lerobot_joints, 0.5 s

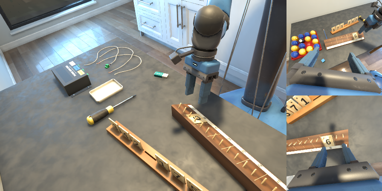R joints -26 40 83 -5 -109 -143, 631 30 104, 26 3 -97, -22 -97 -9, 50. L joints 38 25 128 52 -112 139, 527 354 246, 70 -38 -60, -59 -78 -19, 94. Torso joints 588. Camera 1041 308 565, -45 -60 -67, -71 69 -15
{"right_j1.pos": -25.8, "right_j2.pos": 40.1, "right_j3.pos": 83.0, "right_j4.pos": -5.2, "right_j5.pos": -108.9, "right_j6.pos": -142.9, "right_grip.pos": 53, "left_j1.pos": 37.7, "left_j2.pos": 24.5, "left_j3.pos": 127.6, "left_j4.pos": 52.4, "left_j5.pos": -112.3, "left_j6.pos": 138.5, "left_grip.pos": 100, "t1.pos": 587.5}

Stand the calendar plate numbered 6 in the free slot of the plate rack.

{"right_j1.pos": -25.7, "right_j2.pos": 51.1, "right_j3.pos": 60.5, "right_j4.pos": -1.5, "right_j5.pos": -109.6, "right_j6.pos": -141.2, "right_grip.pos": 53, "left_j1.pos": 37.7, "left_j2.pos": 24.5, "left_j3.pos": 127.7, "left_j4.pos": 52.5, "left_j5.pos": -112.3, "left_j6.pos": 138.5, "left_grip.pos": 100, "t1.pos": 587.5}
